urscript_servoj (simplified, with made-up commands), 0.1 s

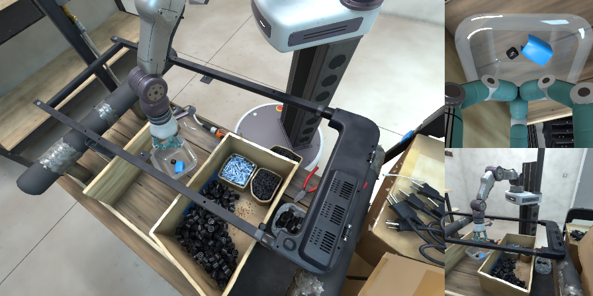R joints -31 76 69 28 -51, 469 250 114, 10 6 -99, 12 99 7, 2, tips 0 -9 110, 7 4 111, -5 3 110. Torso joints 677. Camera 318 612 659, 0 -50 -87, -97 19 -11
servoj([-0.5470, 1.3324, 1.1971, 0.4901, -0.8954])
rq_move(251)
set_thumb([0.000, -0.009, 0.110])
set_index([0.007, 0.004, 0.111])
set_middle([-0.005, 0.003, 0.110])
set_torso([0.677])

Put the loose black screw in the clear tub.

servoj([-0.5463, 1.3351, 1.1945, 0.4891, -0.8965])
rq_move(255)
set_thumb([0.000, -0.006, 0.109])
set_index([0.006, 0.005, 0.111])
set_middle([-0.002, 0.000, 0.107])
